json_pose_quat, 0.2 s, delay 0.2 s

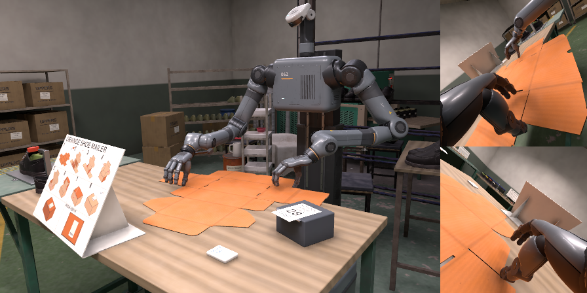R 658 -254 813, 39 10 -91, 88 24 41, 63, tips 17 7 124, 27 87 125, 6 87 125, -16 87 121. L 413 94 801, 21 -21 -95, -67 68 -30, 64, tips 17 -6 124, 27 -87 125, 6 -87 125, -16 -87 121. Base. Camera 1584 755 1239, -75 -63 -21, -64 77 -4
{"right": {"position": [0.658, -0.254, 0.813], "rotation": [0.129, 0.593, 0.778, 0.162], "gripper": 0.063, "thumb": [0.017, 0.007, 0.124], "index": [0.027, 0.087, 0.125], "middle": [0.006, 0.087, 0.125], "ring": [-0.016, 0.087, 0.121]}, "left": {"position": [0.413, 0.094, 0.801], "rotation": [0.057, -0.376, 0.914, -0.140], "gripper": 0.064, "thumb": [0.017, -0.006, 0.124], "index": [0.027, -0.087, 0.125], "middle": [0.006, -0.087, 0.125], "ring": [-0.016, -0.087, 0.121]}, "base": [0.000, 0.000, 0.000]}

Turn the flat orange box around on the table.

{"right": {"position": [0.664, -0.259, 0.838], "rotation": [0.129, 0.600, 0.772, 0.165], "gripper": 0.054, "thumb": [0.018, 0.006, 0.124], "index": [0.026, 0.077, 0.125], "middle": [0.006, 0.076, 0.125], "ring": [-0.015, 0.076, 0.121]}, "left": {"position": [0.406, 0.100, 0.831], "rotation": [0.055, -0.374, 0.915, -0.140], "gripper": 0.096, "thumb": [0.018, 0.011, 0.123], "index": [0.029, -0.105, 0.124], "middle": [0.006, -0.105, 0.125], "ring": [-0.018, -0.103, 0.121]}}
